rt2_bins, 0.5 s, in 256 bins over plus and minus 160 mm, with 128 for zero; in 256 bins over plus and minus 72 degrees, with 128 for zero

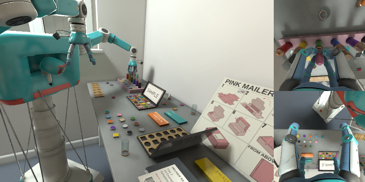R 289 25 306, 0 0 -100, 0 100 0, 126, tips 0 -73 123, 72 0 123, 0 72 123, -72 0 123. L 259 710 113, -2 -5 -100, 100 -9 -2, 14, tips 0 14 122, 14 0 123, 0 -14 122, -14 0 122. Base. Camera 775 -503 402, -34 88 -33, 93 37 4

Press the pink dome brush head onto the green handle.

0 128 128 128 128 128 128 0 128 128 128 128 128 128 128 128 128 128 128 128 126 126 121 127 129 127 255 128 128 128 128 128 128 128 128 128 128 128 128 128 128 128
